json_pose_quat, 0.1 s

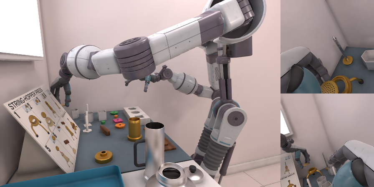R 472 -79 1030, 38 76 -53, 92 -25 30, 119, tips 21 -14 152, 30 130 154, 6 130 155. L 847 179 967, -2 0 -100, -97 22 2, 47, tips 21 -24 153, 29 -92 155, 6 -91 154. Base. Camera 261 1010 1192, 16 -97 -19, -99 -17 -1
{"right": {"position": [0.472, -0.079, 1.030], "rotation": [0.178, -0.647, -0.587, -0.453], "gripper": 0.119, "thumb": [0.021, -0.014, 0.152], "index": [0.030, 0.130, 0.154], "middle": [0.006, 0.130, 0.155]}, "left": {"position": [0.847, 0.179, 0.967], "rotation": [0.008, 0.623, -0.782, -0.004], "gripper": 0.047, "thumb": [0.021, -0.024, 0.153], "index": [0.029, -0.092, 0.155], "middle": [0.006, -0.091, 0.154]}, "base": [0.000, 0.000, 0.000]}

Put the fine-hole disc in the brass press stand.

{"right": {"rotation": [0.178, -0.646, -0.587, -0.454]}, "left": {"position": [0.877, 0.170, 0.947], "rotation": [-0.001, 0.623, -0.782, 0.001], "gripper": 0.032, "thumb": [0.021, -0.034, 0.152], "index": [0.030, -0.085, 0.154], "middle": [0.006, -0.088, 0.153]}}
